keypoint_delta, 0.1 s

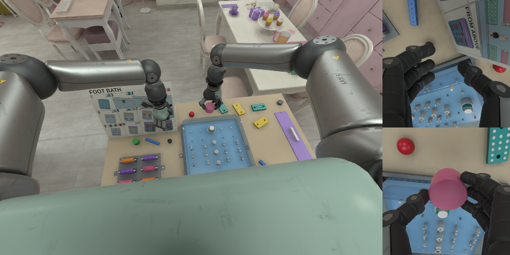R 105 643 476, 0 100 1, 95 0 30, 50, tips 0 -32 145, 23 28 146, 0 36 147, -23 28 146. L -134 630 364, 0 100 0, 35 0 94, 32, tips 0 26 145, 23 -24 147, 0 -24 146, -23 -24 147. Base. Camera 782, 0 89 46, 100 0 0

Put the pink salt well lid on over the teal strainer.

R506483452517500497484500499t500515497i500495499m500485497r500495499 L500500500t500500500i500501500m500500500r500501500 B500500500
